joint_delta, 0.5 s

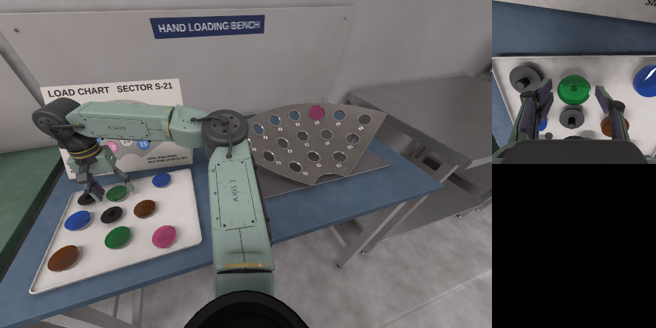R joints -1 103 -87 87 -77 93 -108, 612 402 886, 0 0 -100, 30 -95 0, 74. Torso joints 599. Base. Head 0 42. Camera 239 0 1335, 74 0 -67, 0 -100 0

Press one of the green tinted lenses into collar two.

R500499499499499499499460 B500500500
